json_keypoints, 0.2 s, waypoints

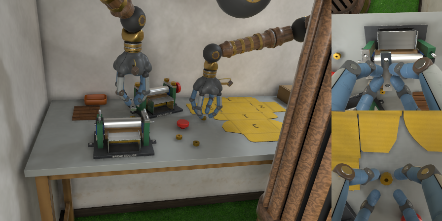R 571 7 38, -1 1 -100, -61 79 1, 45, tips 0 -32 179, 32 0 179, 0 32 179, -32 0 178. L 438 394 191, 0 0 -100, -56 83 0, 17, tips 0 19 176, 18 -5 176, 3 -18 175, -19 5 176. Base. Camera -489 649 594, 84 -35 -41, -36 -93 6
{"right": {"points": [572.0, 5.9, 157.7, 591.1, -18.6, 37.4, 551.6, 32.4, 38.0], "thumb": [0.0, -32.3, 178.9], "index": [31.9, 0.1, 178.7], "middle": [0.1, 31.9, 178.7], "ring": [-32.0, 0.3, 178.5]}, "left": {"points": [438.5, 394.4, 311.0, 427.8, 409.5, 190.9, 448.8, 378.5, 191.0], "thumb": [0.0, 18.7, 175.8], "index": [17.7, -5.1, 175.7], "middle": [3.3, -18.3, 175.1], "ring": [-18.7, 4.6, 176.1]}, "base": [0.0, 0.0, 0.000]}

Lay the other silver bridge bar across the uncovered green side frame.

{"right": {"points": [571.6, 7.4, 158.0, 590.9, -17.5, 37.7, 551.0, 34.0, 38.3], "thumb": [0.0, -31.7, 178.9], "index": [32.7, -0.1, 178.9], "middle": [0.1, 31.8, 178.8], "ring": [-32.5, 0.5, 178.6]}, "left": {"points": [455.8, 454.4, 308.7, 449.2, 463.3, 188.6, 462.1, 444.9, 188.7], "thumb": [0.0, 13.9, 173.9], "index": [9.3, -0.5, 171.3], "middle": [-0.2, -10.5, 170.8], "ring": [-9.6, -0.1, 171.3]}, "base": [0.1, 0.1, 0.000]}
